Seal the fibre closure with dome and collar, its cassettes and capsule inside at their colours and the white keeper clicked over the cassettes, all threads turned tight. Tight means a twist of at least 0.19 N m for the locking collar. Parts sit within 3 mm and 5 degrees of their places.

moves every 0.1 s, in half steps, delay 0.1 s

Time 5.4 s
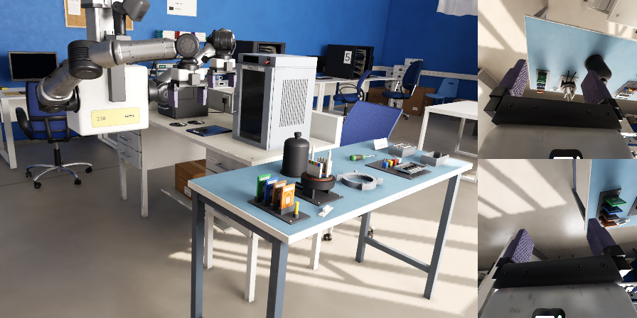C518 R464560560500600500577500564094e383528563 L487556654500600500577500564094e480512735

hold
R500494500 L500494500
R500480500e500482500 L500480500e500482500
R500462500e500464500 L500462500e500464500
R500452500e500452500 L501452498e500452500
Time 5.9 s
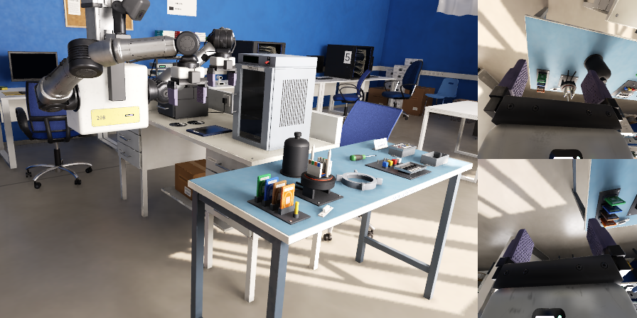C518 R464555560500600500577500564094e383525563 L486551654500600500577500564094e480508735

R500454500e500454500 L500454500e500454500
R500462500e499456497 L500462500e502456501
R500478500e499472497 L500478500e502472501
hold
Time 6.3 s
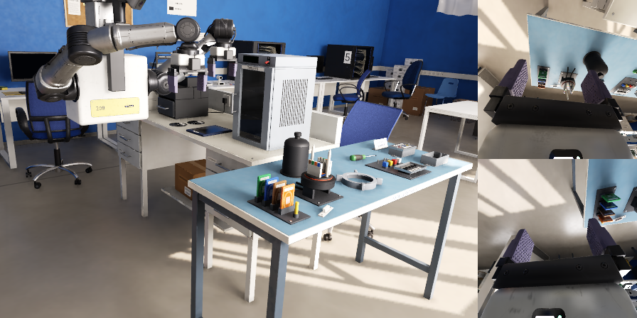C518 R464548560500600500577500564094e383516563 L487544653500600500577500564094e480500735

hold
R500498500
hold
hold
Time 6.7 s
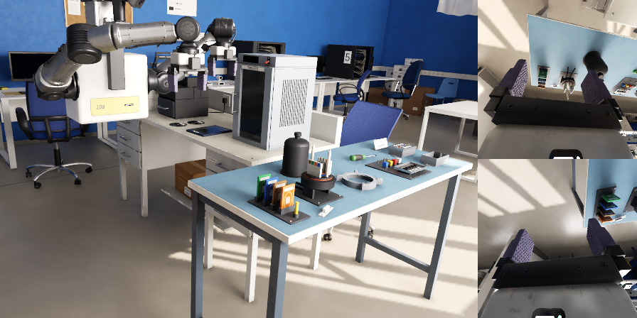C518 R464548560500600500577500564094e383516563 L487544654500600500577500564094e480500735

B502500497
B506500488
B512500475
B518500462
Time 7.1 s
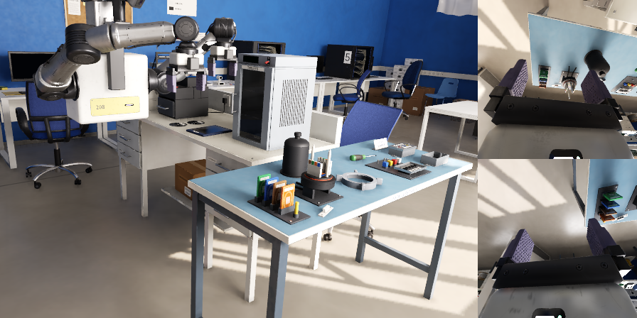C518 R460548553500600500580500560094e381516561 L488544646500600500580500560094e484500729

B524501450
B530502440
B534503432
B537505426
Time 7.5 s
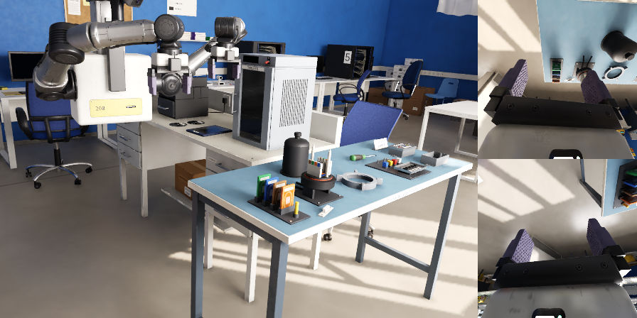C518 R449548532500600500588500547094e371516550 L490544619500600500588500547094e500500700

B538508421
B539510419
B539512419
L500500500 B537514422
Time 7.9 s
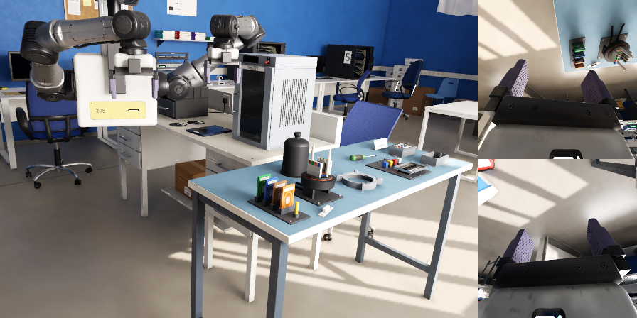C518 R429548505500600500597500526094e357516541 L488544580500600500597500526094e516500657

B533516427
B529516434
B525514442
B520512451
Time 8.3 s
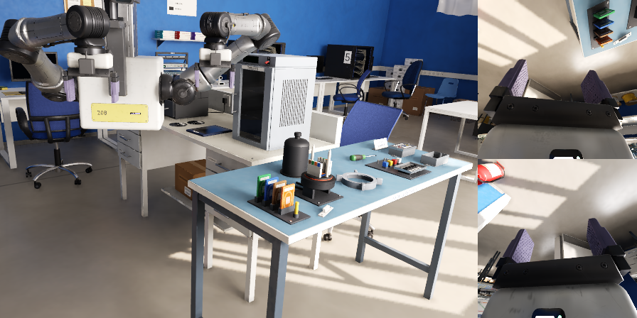C518 R410548488500600500600500507094e346516537 L483544550500600500600500507094e525500620

B514510462
B509507475
B504504489
hold
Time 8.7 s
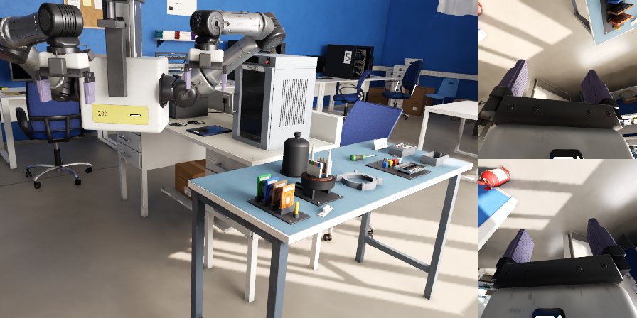C518 R401547483500600500600500499094e342516537 L479544539500600500600500499094e527500605

hold
hold
hold
hold
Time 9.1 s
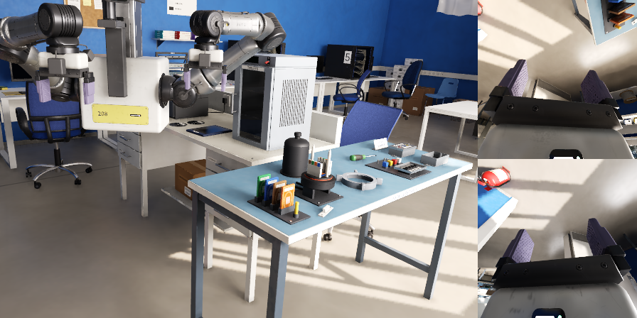C518 R401547483500600500600500499094e342516537 L479544539500600500600500499094e527500606

hold
hold
L507508505500496500478
L519516511500492500500
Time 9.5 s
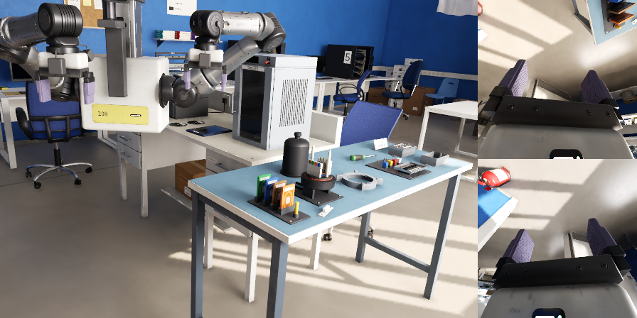C518 R401547483500600500600500499094e342516537 L480545540500600500600500501094e527500606

L538532524500486500500
L554546534500482500500
L565560543500476500500
L571566545500474500500
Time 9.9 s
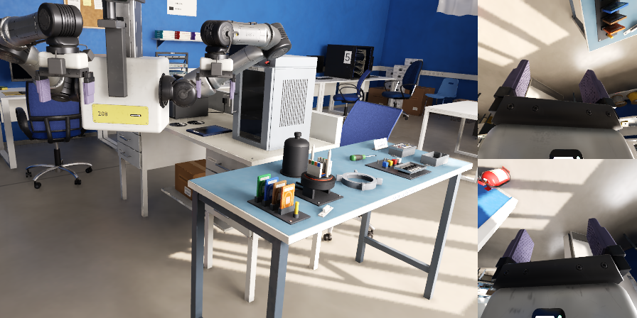C518 R401547483500600500600500499094e342516537 L490553546500600500599500513078e536513613

L560560539501476498500
L550550533501480498500
L543544528501482498500e519564535
L545546529502484501500e500508559
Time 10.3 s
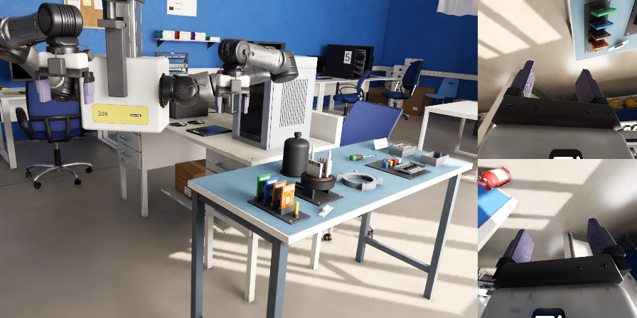C518 R401547483500600500600500499094e342516537 L501564553500600499596501527072e545533620

L551550531503482499500e484458579
L556556535501480498500e478454579
L560566539501476498500
L564574542500476500500
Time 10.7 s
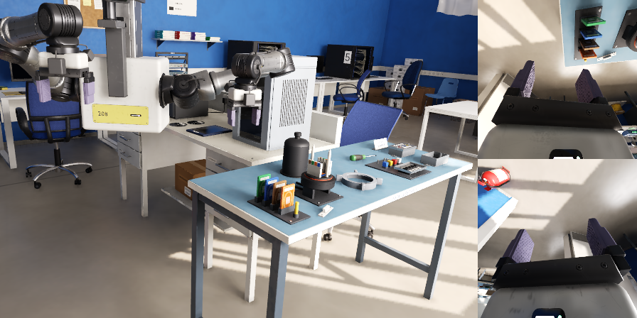C518 R401547483500600500600500499094e342516537 L512576560500600500591500541072e541526636

L565580543500474500500
L564584542500476500500
L560586539500476500500
L557588535501478498500
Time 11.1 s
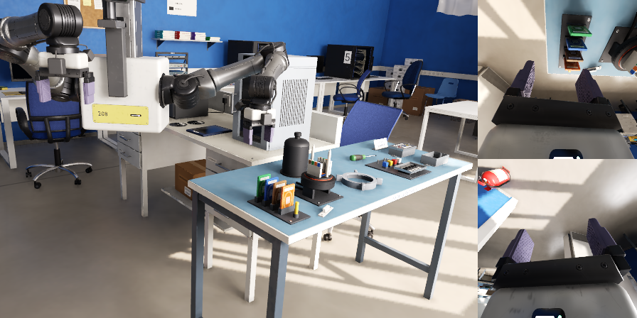C518 R401548483500600500600500499094e342516537 L525593568499600500583501556072e537522645

L549584530501484498500
L538578524500490500500
L527574518500494500500
L519570513
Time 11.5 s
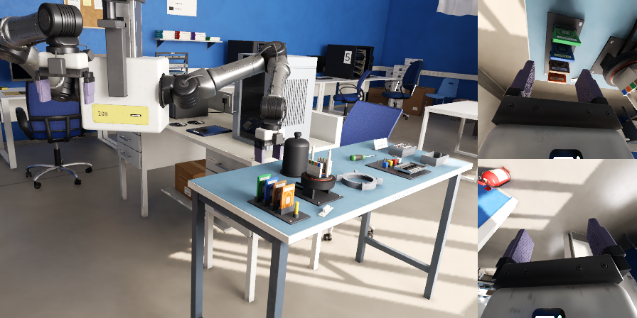C518 R401548483500600500600500499094e342516537 L534610573500600500577500563072e538524644

L510556508
L503536503
L502518501
hold
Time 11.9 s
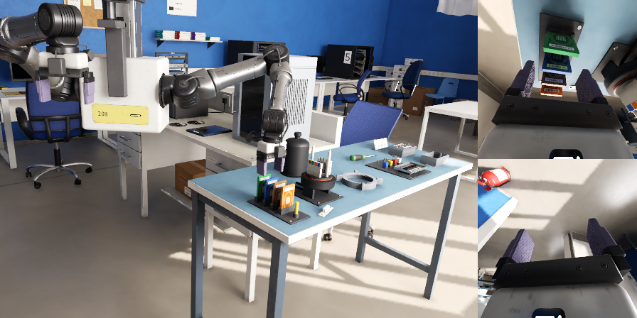C518 R401547483500600500600500499094e342516537 L535619574500600500577500563072e540526641

hold
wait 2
L500508500
L500520500
L500536500
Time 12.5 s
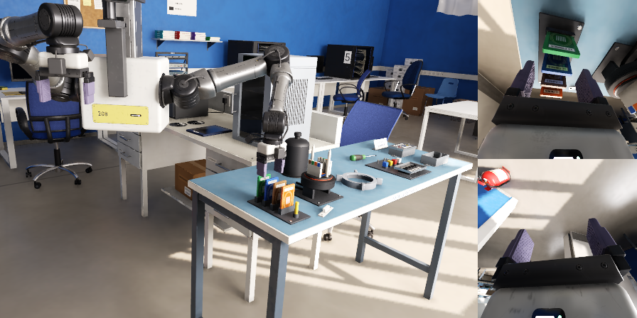C518 R401548483500600500600500499094e342516537 L535621574500600500577500563072e540527641

L500542500500500500476
L500536500
L499524502
L502512501
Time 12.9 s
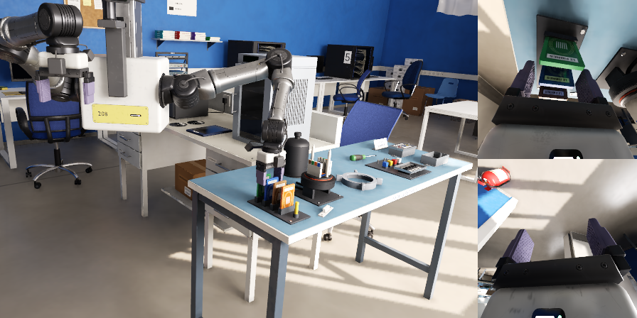C518 R401547483500600500600500499094e342516537 L535628574500600500577500563070e542530637

hold
L500500500
hold
hold
hold
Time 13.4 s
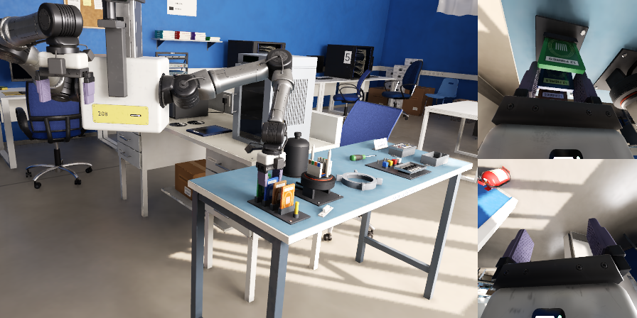C518 R401548483500600500600500499094e342516537 L535628575500600500577500563057e542530637

L500486500
L500468500e493490519
L502442501e487480531
L508420503
